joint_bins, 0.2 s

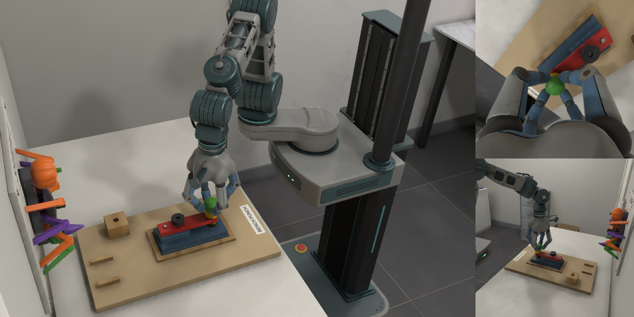R joints 22 -70 10 110 0 60 134, 450 192 111, 0 0 -100, 5 -100 0, 33, tips 0 -24 158, 26 0 157, 0 27 158, -26 0 157. Torso joints 583. Base. Camera 783 1047 939, -34 -72 -60, -92 40 3

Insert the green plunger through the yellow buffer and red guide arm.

128 128 127 127 128 130 128 56 128 122 130 136 128 131 128 137 131 119 128 131 128 128 128 128
